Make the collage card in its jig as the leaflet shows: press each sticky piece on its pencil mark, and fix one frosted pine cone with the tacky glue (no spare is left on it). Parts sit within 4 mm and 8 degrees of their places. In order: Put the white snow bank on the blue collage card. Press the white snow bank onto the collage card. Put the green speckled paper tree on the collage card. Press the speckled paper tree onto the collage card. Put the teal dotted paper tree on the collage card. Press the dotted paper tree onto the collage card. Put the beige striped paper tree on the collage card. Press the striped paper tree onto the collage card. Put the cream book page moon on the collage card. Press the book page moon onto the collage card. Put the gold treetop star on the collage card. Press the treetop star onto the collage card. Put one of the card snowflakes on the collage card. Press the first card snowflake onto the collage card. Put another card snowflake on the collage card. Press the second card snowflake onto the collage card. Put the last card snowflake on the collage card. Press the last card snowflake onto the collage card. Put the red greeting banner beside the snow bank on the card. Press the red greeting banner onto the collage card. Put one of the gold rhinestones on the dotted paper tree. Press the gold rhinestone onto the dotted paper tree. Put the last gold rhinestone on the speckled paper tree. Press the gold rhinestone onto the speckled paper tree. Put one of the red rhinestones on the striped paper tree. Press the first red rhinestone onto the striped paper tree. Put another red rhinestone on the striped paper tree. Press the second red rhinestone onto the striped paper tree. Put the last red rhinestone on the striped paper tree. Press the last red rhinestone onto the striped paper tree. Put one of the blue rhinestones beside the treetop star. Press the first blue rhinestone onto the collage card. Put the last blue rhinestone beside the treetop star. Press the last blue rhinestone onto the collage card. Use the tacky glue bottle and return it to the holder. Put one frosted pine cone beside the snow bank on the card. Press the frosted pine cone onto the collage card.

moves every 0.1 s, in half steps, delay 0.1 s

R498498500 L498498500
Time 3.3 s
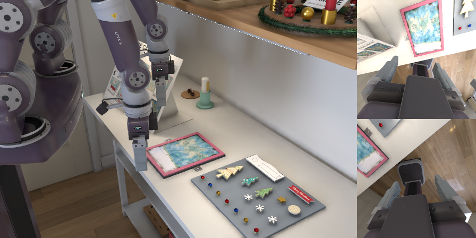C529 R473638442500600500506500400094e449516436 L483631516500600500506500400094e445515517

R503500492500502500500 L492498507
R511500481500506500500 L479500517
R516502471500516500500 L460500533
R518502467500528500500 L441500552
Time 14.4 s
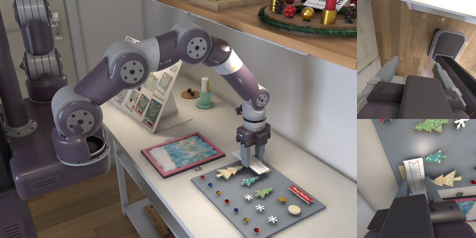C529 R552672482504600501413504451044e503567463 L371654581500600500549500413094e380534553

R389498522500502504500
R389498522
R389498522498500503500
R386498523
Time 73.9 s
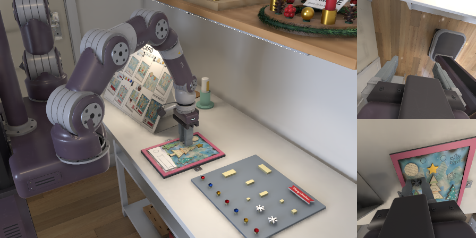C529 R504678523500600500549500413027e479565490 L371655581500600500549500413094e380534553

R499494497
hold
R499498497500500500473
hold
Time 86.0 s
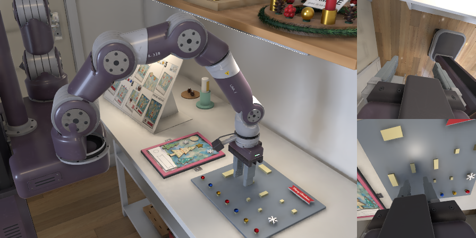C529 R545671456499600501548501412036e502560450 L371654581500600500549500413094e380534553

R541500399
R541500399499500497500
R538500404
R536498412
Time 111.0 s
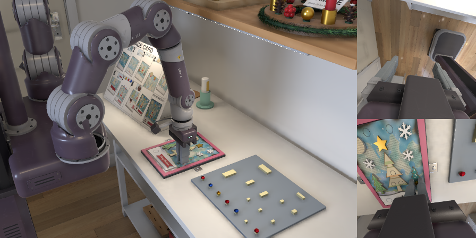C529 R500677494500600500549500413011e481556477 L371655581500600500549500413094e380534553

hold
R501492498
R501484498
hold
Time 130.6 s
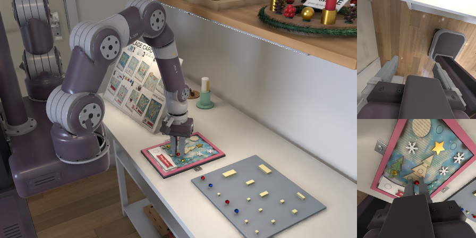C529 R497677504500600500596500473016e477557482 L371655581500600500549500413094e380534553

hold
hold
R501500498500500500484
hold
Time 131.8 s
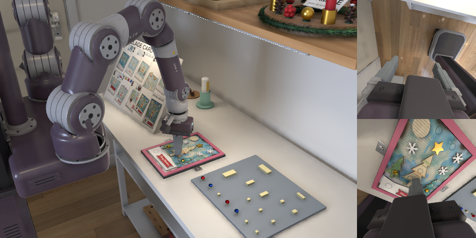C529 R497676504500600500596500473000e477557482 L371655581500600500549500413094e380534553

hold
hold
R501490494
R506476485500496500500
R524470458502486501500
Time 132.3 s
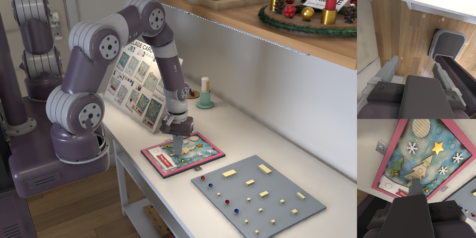C529 R497676503500600500596500473000e477556481 L371655581500600500549500413094e380534553

R537476429500474500526
R547486412500468500500
R550494407500464500500
R549498408498462499500
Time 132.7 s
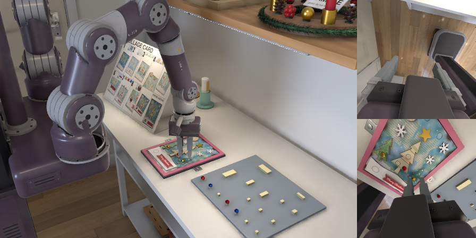C529 R504671491500600500599500489026e481552472 L371655581500600500549500413094e380534553

R548500410498462499500
R547500409498462499500
R547500409498462499500
R549498408499462497500
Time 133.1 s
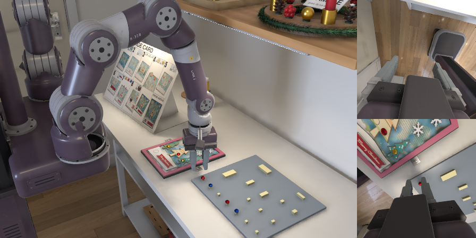C529 R514671472499600501599500516026e488551460 L371655581500600500549499413094e380534553

R551500405499462497500
R550500407498466499500
R547500412498470499500
R536502433498482499500
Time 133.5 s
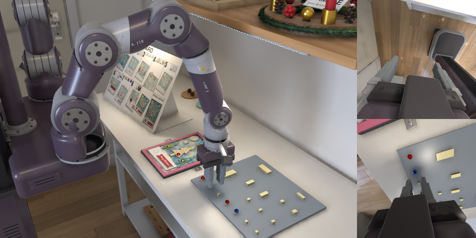C529 R524671453500600501591500542026e493552447 L371654581500600500549500413094e380534553

R525506456
R512504479
R504500493
hold
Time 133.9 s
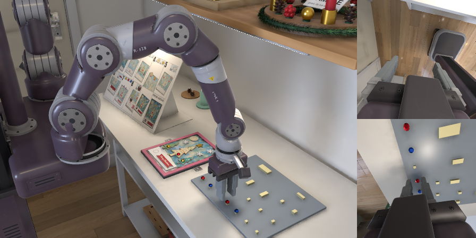C529 R529672443499600501587500549026e496554440 L371654581500600500549500413094e380534553

hold
R500508500
R500518500
R500520500
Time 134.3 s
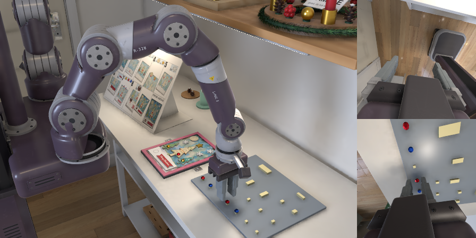C529 R529672443500600500587500549026e497555441 L371654581500600500549500413094e380534553

R500516500
R501512498
R498508499
hold
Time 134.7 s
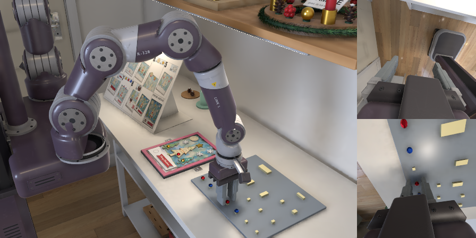C529 R530676443500600500587500549026e499558441 L371654581500600500549500413094e380534553

R498500499
hold
R498500499500500500474
hold
hold
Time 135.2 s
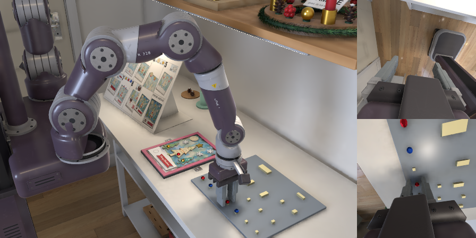C529 R530677443500600500587500549024e499558441 L371654581500600500549500413094e380534553

hold
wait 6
R497484498
R494472506
R482468529
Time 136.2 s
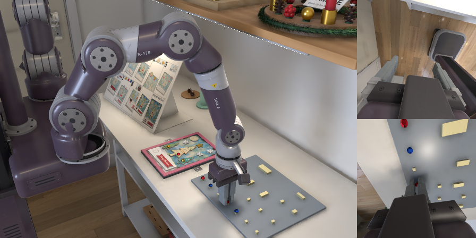C529 R529676443500600500587500549011e498557441 L371654581500600500549500413094e380534553

R468474558
R457482577
R451490587
R449496591
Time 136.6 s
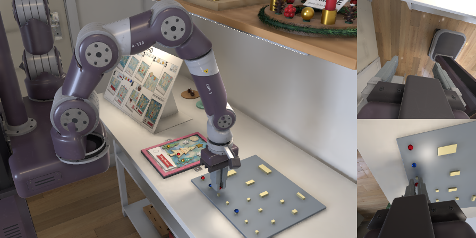C529 R524671453500600499587500549011e493552448 L371654581500600500549500413094e380534553

R449498591
R448500588
R449500591
R449500591502500501500
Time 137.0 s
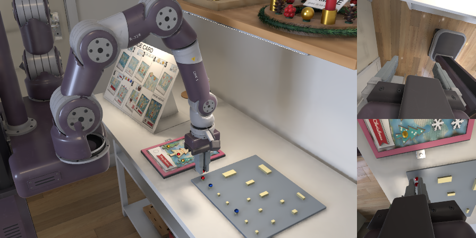C529 R513670472501600499587500549011e487551460 L371654581500600500549500413094e380534553

R449500591
R449500591
R449500591
R452500585
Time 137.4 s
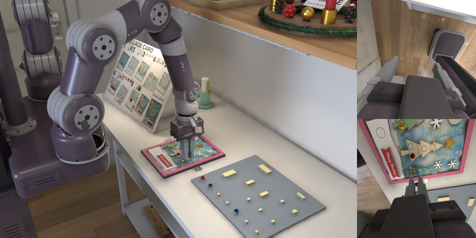C529 R503671492501600499587500549011e480551473 L371655581500600500549500413094e380534553

R456502574
R468508553
R482510531
R493506512
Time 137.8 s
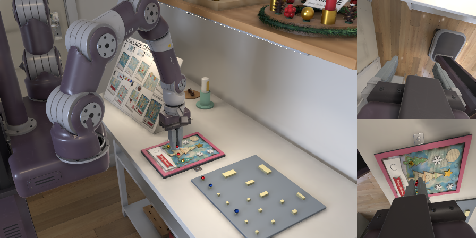C529 R494671507501600499587500549011e473554482 L371655581500600500549500413094e380534553

R498502503
hold
hold
hold
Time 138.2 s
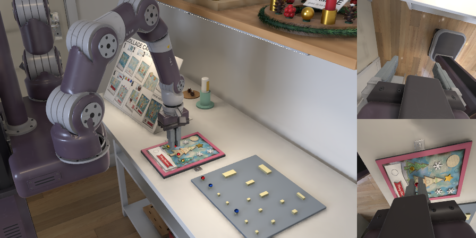C529 R494672509500600500587500549011e473555483 L371655581500600500549500413094e380534553

hold
R502498497
hold
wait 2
R499508497
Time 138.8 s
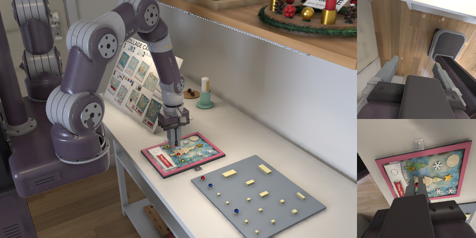C529 R494672509500600500587500549011e473555483 L371655581500600500549500413094e380534553

R499516497
R501520498
R501516498
R501512498
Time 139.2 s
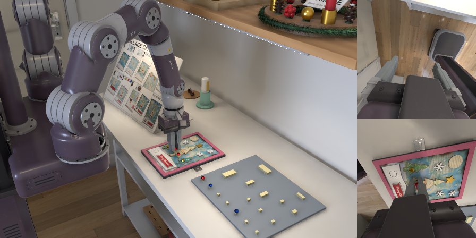C529 R494676509500600500587500549011e474557484 L371655581500600500549500413094e380534553

R499508497
hold
R499500497500500500510
R499498497500500500505
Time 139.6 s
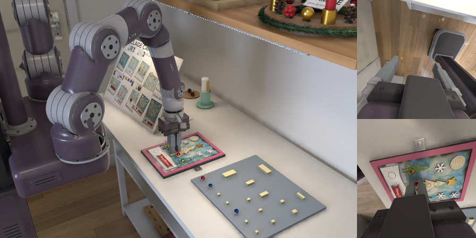C529 R494677509500600500587500549014e475558485 L371655581500600500549500413094e380534553

hold
R501490498
R501484498
R498486499
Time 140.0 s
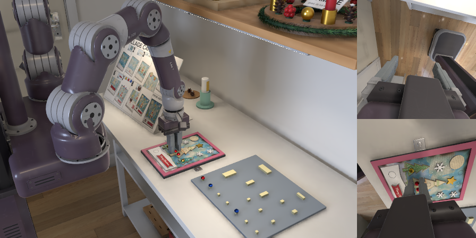C529 R494676509500600500587500549016e474558485 L371655581500600500549500413094e380534553

R498494499
hold
hold
R501500498500500500484
hold
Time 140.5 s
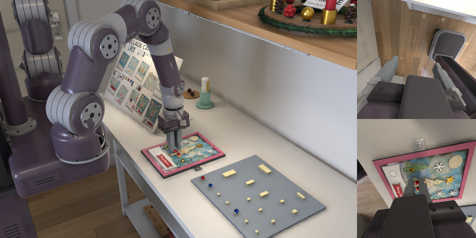C529 R494675509500600500587500549016e474557484 L371655581500600500549500413094e380534553

R499498497
hold
hold
R501502498
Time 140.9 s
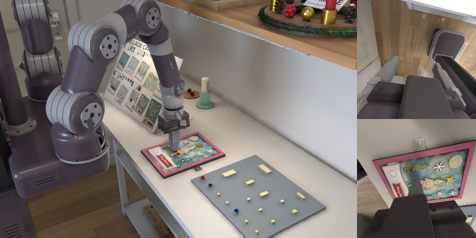C529 R494675509500600500587500549000e474557484 L371655581500600500549500413094e380534553

R501506498
R499508497
R499508497
hold
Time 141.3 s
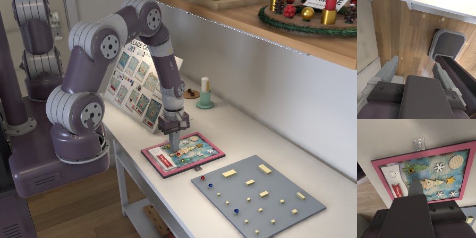C529 R494676509500600500587500549000e474558485 L371655581500600500549500413094e380534553

hold
hold
R500492496500502500500
R503478490500506500500
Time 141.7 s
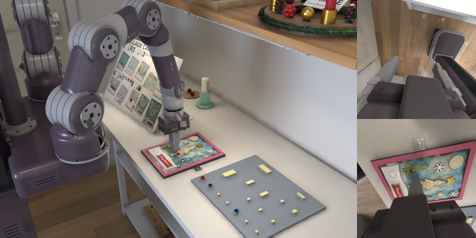C529 R494676509500600500587500549000e474558485 L371655581500600500549500413094e380534553

R514472471502518501500
R526476450502528501526
R532486440500532500500
R532494440497534501500
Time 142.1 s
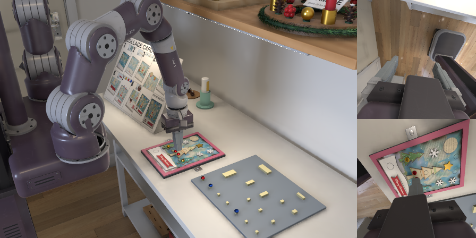C529 R498671502500600501594500535013e475553480 L371655581500600500549500413094e380534553

R530496443497536501500
R529498445500536500500
R528498447500536500500
R529498445498536499500
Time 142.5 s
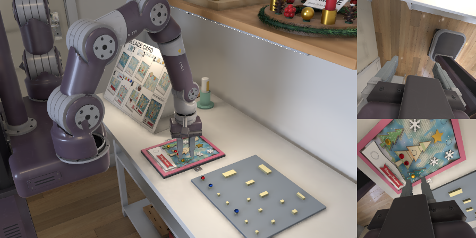C529 R504671490500600501599500510026e480552472 L371655581500600500549500413094e380534553

R530500443498536499500
R531500441498536499500
R533500438498534499500
R534500436500530500500
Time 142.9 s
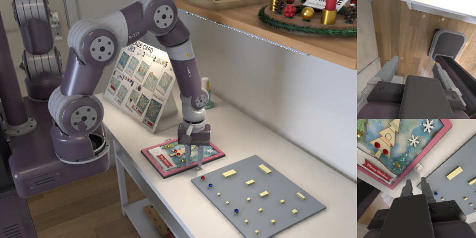C529 R510671479500600500599500484026e485551465 L371655581500600500549500413094e380534553

R527502448500518500500
R518504464
R508504482
R502502492498500499500
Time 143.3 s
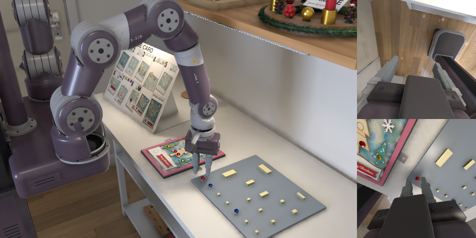C529 R515672469500600500596501473026e489551458 L371654581500600500549500413094e380534553

hold
hold
R500508500
R502516501
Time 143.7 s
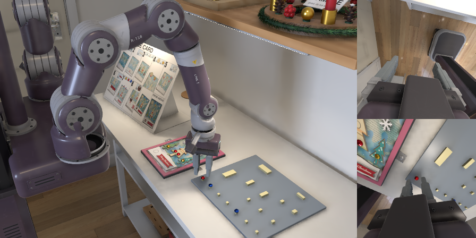C529 R515672469500600500596500473026e489552458 L371655581500600500549500413094e380534553

R502520501
R500518500
R498512499
R500506500
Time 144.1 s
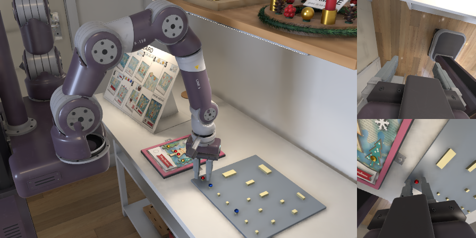C529 R515676469500600500596500473026e491555459 L371654581500600500549500413094e380534553

hold
hold
R499500497500500500474
hold
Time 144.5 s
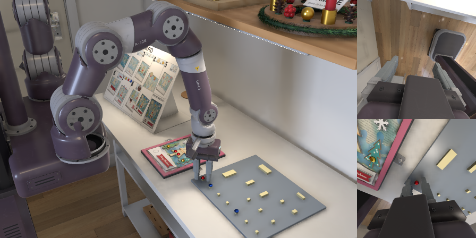C529 R515677469500600500596500473026e491556460 L371655581500600500549500413094e380534553

hold
hold
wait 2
R500486500
R497472505
